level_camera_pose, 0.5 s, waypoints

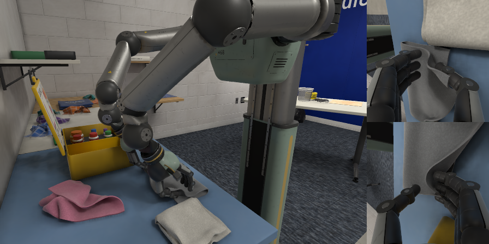R -131 369 738, 53 83 19, -57 51 -65, 26, tips 0 -23 145, 23 19 146, 0 21 146, -23 19 146. L -7 374 558, 46 85 27, -73 53 -43, 26, tips 0 22 145, 23 -20 147, 0 -21 146, -23 -20 146. Base. Camera 412, 0 28 96, 100 -1 0
R467592434553583519443551435026t500500500i500500500m500500500r500500500 L498593389546585527427553457026t500500500i500500500m500500500r500500500 B500500500

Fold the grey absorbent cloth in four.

R466591433553583519443551435026i500502500m500500501r500502500 L496592388546585527427553457027i500499500r500499500
